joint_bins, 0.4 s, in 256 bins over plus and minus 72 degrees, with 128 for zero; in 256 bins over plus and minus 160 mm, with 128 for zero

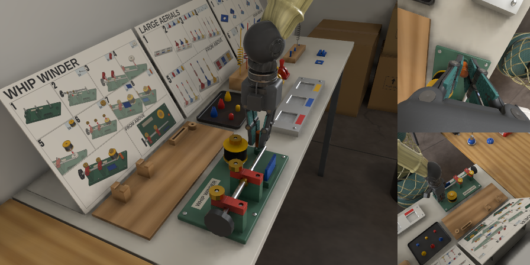R joints 127 7 29 102 135 39 145, 726 -34 65, 0 1 -100, -100 7 0, 13. Torso joints 574. Camera 557 653 537, 36 -75 -55, -91 -40 -5

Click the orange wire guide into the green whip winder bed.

127 127 127 128 127 127 128 0 128
